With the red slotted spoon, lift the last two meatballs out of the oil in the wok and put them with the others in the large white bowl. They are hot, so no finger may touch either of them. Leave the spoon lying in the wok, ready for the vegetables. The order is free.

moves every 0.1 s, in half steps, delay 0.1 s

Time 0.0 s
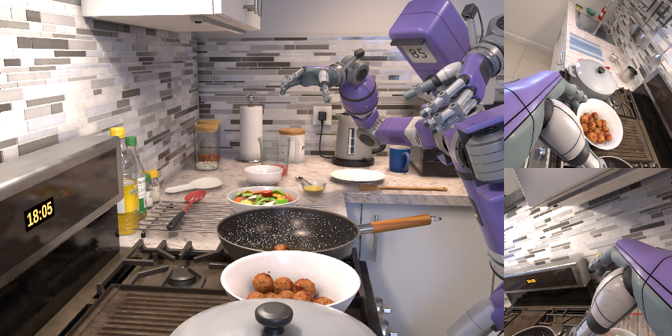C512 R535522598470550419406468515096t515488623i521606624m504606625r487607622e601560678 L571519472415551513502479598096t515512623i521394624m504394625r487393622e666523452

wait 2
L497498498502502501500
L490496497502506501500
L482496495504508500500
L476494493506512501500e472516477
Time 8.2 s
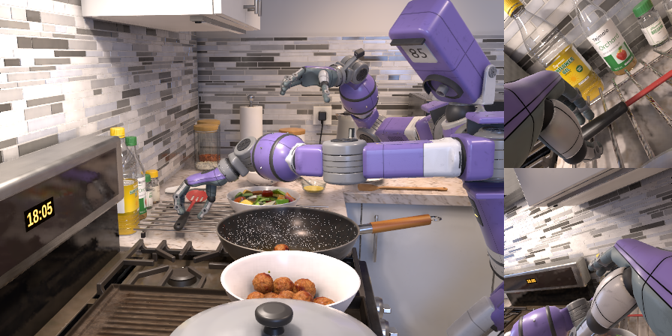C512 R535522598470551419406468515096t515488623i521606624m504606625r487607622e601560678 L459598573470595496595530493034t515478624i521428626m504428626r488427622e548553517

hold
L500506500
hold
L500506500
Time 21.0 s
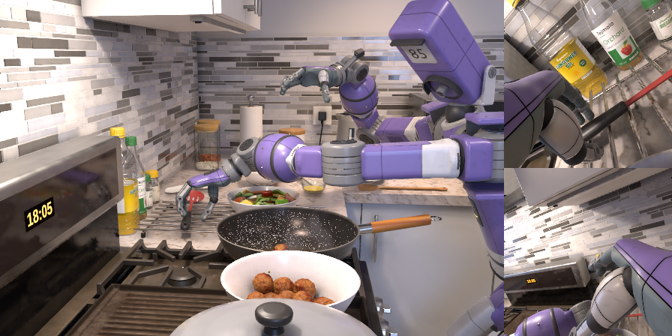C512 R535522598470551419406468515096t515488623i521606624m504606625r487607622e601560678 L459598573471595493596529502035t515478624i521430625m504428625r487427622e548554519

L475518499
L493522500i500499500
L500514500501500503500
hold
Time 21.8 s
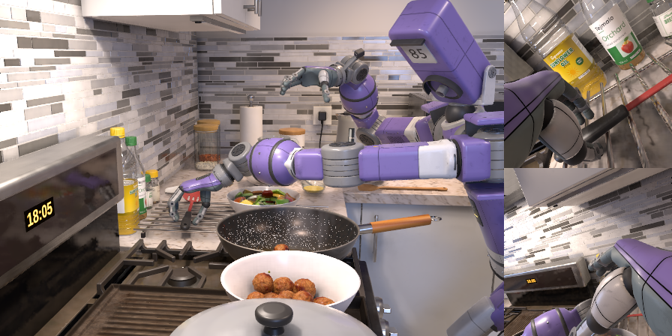C512 R535522598470551419406468515096t515488623i521606624m504606625r487607622e601560678 L455602573471596493596529503035t515478624i521428625m504428625r487428622e549557526

Lt500496500i500505500m500504500r500505500
Lt500496500i500505500m500504500r500505500
Li500505500m500504500r500505500
Lt500496500i500505500m500505500r500505500
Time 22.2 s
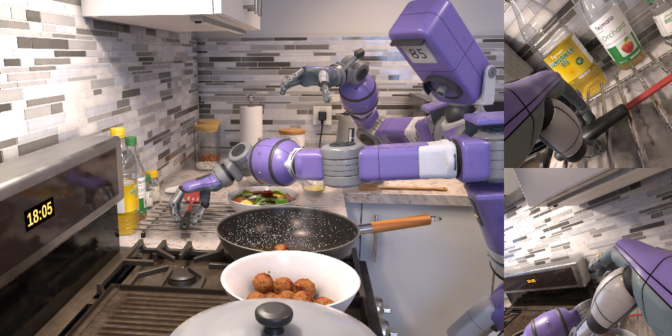C512 R535522598470551419406468515096t515488623i521606624m504606625r487607622e601560678 L455602573471596493596529503025t515474624i521434626m504433625r487434622e549557526

Lt500501500i500501500m500505500r500505500
Lt500499500i500502500m501500500r500501500
L500502500t500493499i500503499m500499500r500501500
Lt501488497i500506498m500500499r501501500
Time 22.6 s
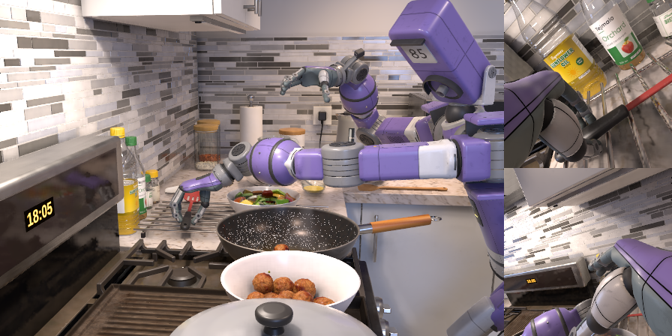C512 R535522598470551419406468515096t515488623i521606624m504606625r487607622e601560678 L455602573471595493596529503022t515474625i521438626m504436625r487438622e549557526

Lm500502499
Lt501489497i500507498m500503499r500503499
Lr500503499
hold
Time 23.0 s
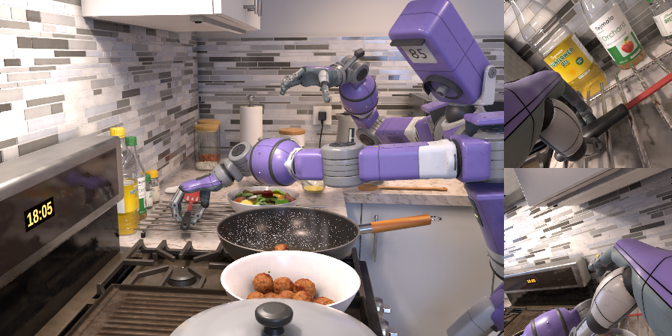C512 R535522598470551419406468515096t515488623i521606624m504606625r487607622e601560678 L455602573471595493596529503020t515472624i521438625m504436625r487438622e549557526

hold
Lt501482495i499511497m500505499r500503499
Lt502472490i499517494m500508497r501505498
Lt503469488i499518493
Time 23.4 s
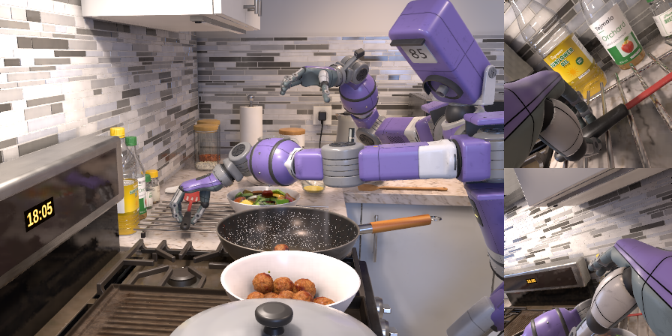C512 R535522598470551419406468515096t515488623i521606624m504606625r487607622e601560678 L455602573471595493596529503019t515472624i521439626m504437625r487438622e549557526

Lt503468488i499519493m501508497
Lr500504499
hold
L500500500t503469487
